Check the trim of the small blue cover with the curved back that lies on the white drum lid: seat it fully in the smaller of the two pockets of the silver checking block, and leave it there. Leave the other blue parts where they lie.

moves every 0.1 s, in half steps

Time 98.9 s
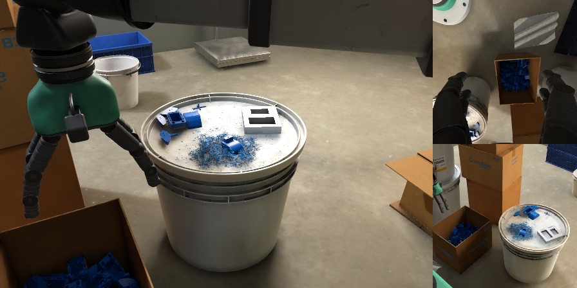C532 R458568344500600500408500461126t518426647i518574647m482574647r482426647e482506336

Rt500501500i500499500m500499500r500501500
R506500515500510500500t500509500i500491500m500491500r500509500
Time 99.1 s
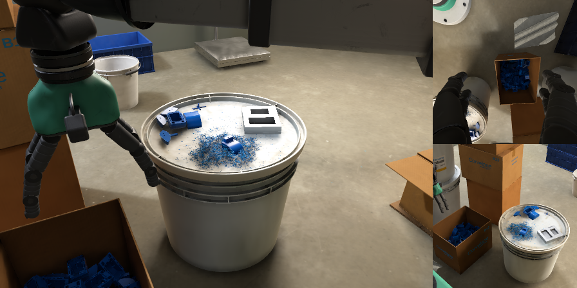C532 R459568344500600500408500462126t518427647i518573647m482573647r482427647e482506336

R516500538500524500500t500512500i500488500m500488500r500512500
R527500565500544500500t500511500i500489500m500489500r500511500
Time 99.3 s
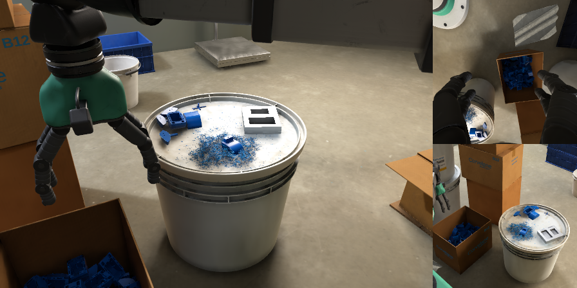C532 R460568348500600500405500469114t518435647i518565647m482565647r482435647e484506340

R539500593500562500500t500507499i500490499m500490499r500510499
R545500610500572500500t500505500i500489500m500489500r500511500
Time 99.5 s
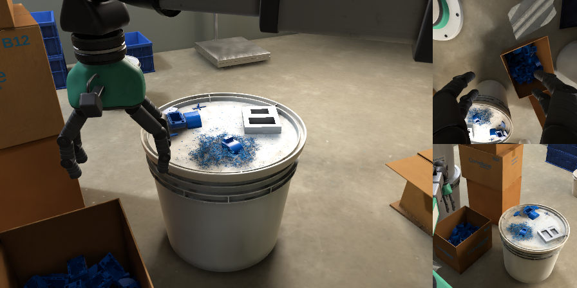C532 R465568361500600500400500499100t518441647i518557647m482557647r482443647e487506348

R547500617500576500500t500505500i500489500m500489500r500511500
R549500621500580500500t500506500i500488500m500488500r500512500
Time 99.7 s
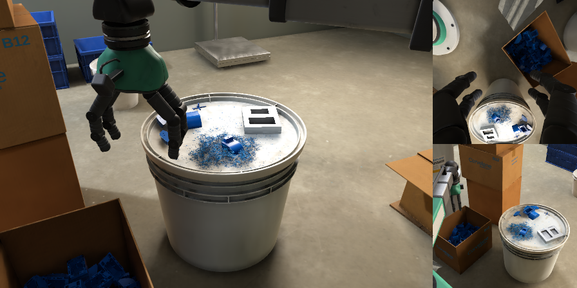C532 R471568374500600499404500528090t518444647i518550647m482550647r482450647e491506359

R549500621501580498500t500508500i500489500m500489500r500511500
R549500621501580498500t500508500i500489500m500489500r500511500
